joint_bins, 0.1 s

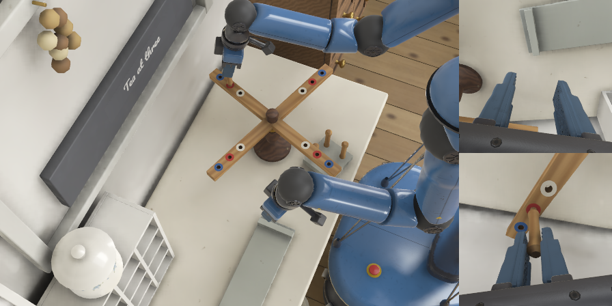R joints -20 35 73 1 -96 -3, 637 -11 891, 18 8 -98, -39 92 0, 17. L joints 22 -13 130 10 -106 -38, 370 293 859, 23 -8 -97, 34 94 0, 46. Torso joints 662. Base. Camera 157 808 2239, 24 -39 -89, -90 -42 -6

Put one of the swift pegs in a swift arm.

128 128 127 128 129 128 23 128 128 128 128 128 128 126 128 128 128 128
